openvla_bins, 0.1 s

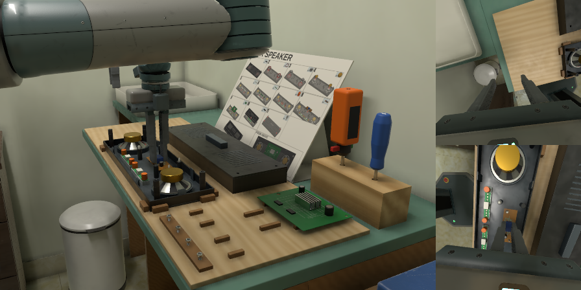R -143 27 988, 0 95 30, 90 -13 42, 15. L -336 -205 1335, 1 95 31, 33 29 -90, 70. Base. Camera 1167, -1 -95 -31

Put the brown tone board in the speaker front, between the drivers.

128 128 128 128 128 128 59 128 128 128 128 128 128 139 128 128 128
